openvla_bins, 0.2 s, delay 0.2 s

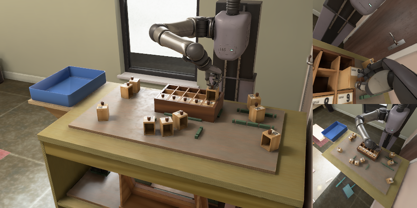R 243 -78 1374, 4 89 45, 90 -23 37, 6, tips 13 29 105, 20 48 105, 6 47 105, -8 36 47. Base. Camera 721, -3 -89 -46

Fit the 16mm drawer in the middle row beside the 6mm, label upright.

128 143 136 127 128 127 0 128 128 128 128 128 128 128 128 128 128 128 128 128 128 128
